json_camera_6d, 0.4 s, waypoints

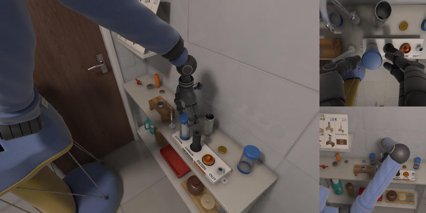R 123 48 759, 10 76 65, 46 54 -70, 64, tips 0 -44 177, 15 42 178, -15 42 178. Base. Camera 716, -9 -76 -65
{"arm": {"position": [0.123, 0.048, 0.759], "rotation": [0.883, -0.365, 0.295, 0.459, 0.542, -0.704], "gripper": 0.064, "thumb": [0.000, -0.044, 0.177], "index": [0.015, 0.042, 0.178], "middle": [-0.015, 0.042, 0.178]}, "base": [0.000, 0.000, 0.000]}

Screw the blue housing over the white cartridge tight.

{"arm": {"position": [0.122, 0.048, 0.758], "rotation": [0.381, -0.629, 0.678, 0.920, 0.182, -0.348], "gripper": 0.064, "thumb": [0.000, -0.044, 0.177], "index": [0.015, 0.043, 0.178], "middle": [-0.015, 0.043, 0.178]}, "base": [0.000, 0.000, 0.000]}
